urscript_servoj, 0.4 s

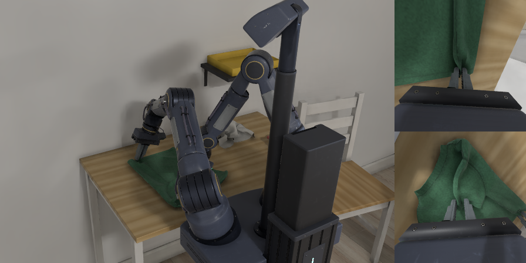R joints -54 47 -16 119 -17 11 105, 359 64 29, 23 21 -95, 70 64 31, 18. L joints -26 71 -28 55 -17 65 22, 630 147 27, 5 39 -92, -2 92 38, 7. Torso joints 437. Base. Camera -839 767 985, 75 -46 -47, -52 -86 2
servoj([-0.9419, 0.8119, -0.2782, 2.0843, -0.2928, 0.1889, 1.8345]) # right
rq_move(213) # right
servoj([-0.4509, 1.2346, -0.4974, 0.9664, -0.2944, 1.1432, 0.3899]) # left
rq_move(240) # left
set_torso([0.437])
set_base([0.000, 0.000, 0.0000])

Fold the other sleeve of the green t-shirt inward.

servoj([-0.8814, 0.8224, -0.2019, 2.0047, -0.3154, 0.3752, 1.8431]) # right
rq_move(212) # right
servoj([-0.3884, 1.1648, -0.4232, 1.0048, -0.2314, 1.0910, 0.3155]) # left
rq_move(212) # left
set_base([0.000, 0.000, -0.0001])
